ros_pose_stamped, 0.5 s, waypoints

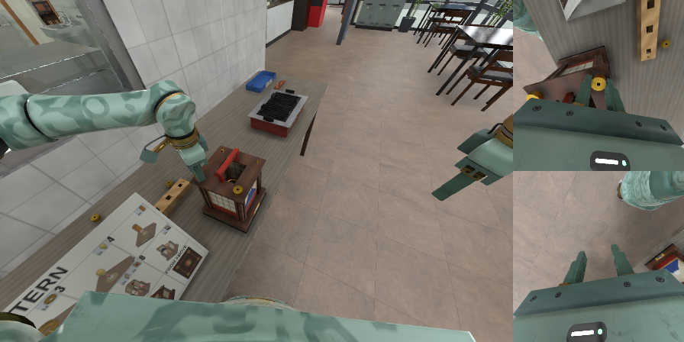R 352 -366 1131, 1 -1 -100, -50 86 -1, 46. L 425 202 1031, -1 0 -100, 75 66 -1, 24. Base. Camera 127 6 1417, 64 5 -77, 8 -100 0
right_pose: {position: {x: 0.3522, y: -0.3664, z: 1.1311}, orientation: {x: -0.260, y: 0.966, z: -0.005, w: 0.002}}
right_gripper: {position: 0.0456}
left_pose: {position: {x: 0.4246, y: 0.2015, z: 1.0312}, orientation: {x: -0.412, y: -0.911, z: 0.003, w: 0.007}}
left_gripper: {position: 0.0245}
base: {forward: 0.0000, left: 0.0000, turn_left: 0.000}

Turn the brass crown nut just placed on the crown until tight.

right_pose: {position: {x: 0.3524, y: -0.3663, z: 1.1311}, orientation: {x: -0.262, y: 0.965, z: -0.004, w: 0.010}}
left_pose: {position: {x: 0.4253, y: 0.2015, z: 1.0297}, orientation: {x: -0.810, y: -0.587, z: 0.006, w: 0.003}}
left_gripper: {position: 0.0169}
